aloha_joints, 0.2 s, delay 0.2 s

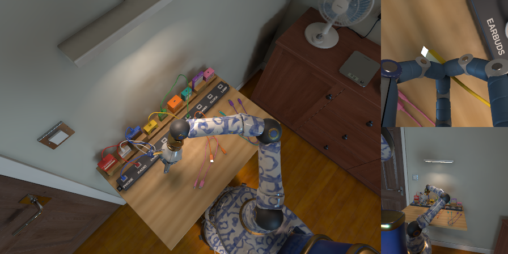R joints 50 58 97 97 137 -76 -75, 500 126 80, 0 37 -93, 55 -78 -31, 0, tips 0 -7 131, 8 2 134, -8 3 134. Torso joints 395. Base. Camera 271 229 1052, 26 -29 -92, -73 -68 0
[0.873, 1.008, 1.700, 1.691, 2.398, -1.327, -1.310, 0.00, 0.000, -0.007, 0.131, 0.008, 0.002, 0.134, -0.008, 0.003, 0.134, 0.395, 0.000, 0.000, 0.000]

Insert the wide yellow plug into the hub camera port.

[1.129, 0.799, 1.823, 2.009, 1.957, -1.076, -1.381, 0.11, 0.000, 0.008, 0.119, -0.017, -0.010, 0.109, 0.017, -0.010, 0.109, 0.395, 0.000, 0.000, 0.000]
